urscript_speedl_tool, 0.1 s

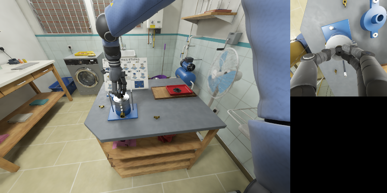R -158 341 504, 0 100 0, 20 0 98, 17, tips 0 -21 176, 15 19 178, -15 19 178. Base. Head -12 36. Camera 507, 0 58 81, 100 0 0

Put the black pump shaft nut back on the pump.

speedl(in_tool([0.000, 0.000, 0.000, 0.00, 0.00, 0.00]), a=5)
rq_move(251)
set_thumb([0.000, 0.000, 0.000])
set_index([0.000, 0.000, 0.000])
set_middle([0.000, 0.000, 0.000])
set_base([0.000, 0.000, 0.00])
set_head([0.00, 0.00])
